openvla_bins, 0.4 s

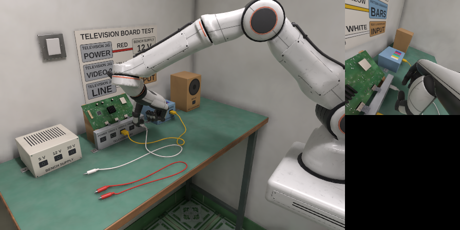R -111 33 1001, -19 80 58, 72 -29 63, 9, tips 24 45 155, 25 88 157, 9 62 105, -14 57 94, -30 55 85. Base. Camera 508, 0 -91 -41

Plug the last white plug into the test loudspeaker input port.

121 126 109 128 108 119 16 128 128 128 128 128 128 128 128 128 128 128 128 128 128 128 128 128 128
